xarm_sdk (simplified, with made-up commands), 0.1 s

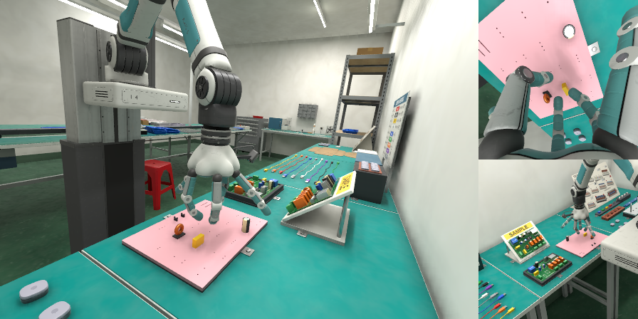R 600 -171 61, 0 1 -100, 15 -99 -1, 38, tips 0 -27 146, 113 -36 129, 16 22 146, -16 22 147, -112 -36 130. Base. Camera 850 -523 275, -47 86 -22, 86 50 9
arm.set_servo_cartesian([600.1, -171.5, 60.5, -179.6, 0.0, 8.4])
arm.set_gripper_position(206)
arm.move_thumb(0.0, -27.2, 146.1)
arm.move_index(112.5, -36.3, 129.4)
arm.move_middle(15.8, 21.9, 146.4)
arm.move_ring(-15.9, 22.1, 146.8)
arm.move_little(-111.6, -36.2, 130.4)
base.move(0.0, 0.0, 0.0)

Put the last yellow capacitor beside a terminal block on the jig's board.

arm.set_servo_cartesian([600.4, -203.4, 42.8, -180.0, -0.2, 1.1])
arm.set_gripper_position(208)
arm.move_thumb(0.0, -26.5, 146.1)
arm.move_index(112.1, -36.3, 130.2)
arm.move_middle(15.6, 21.4, 146.3)
arm.move_ring(-15.9, 22.0, 146.9)
arm.move_little(-113.5, -36.9, 128.4)
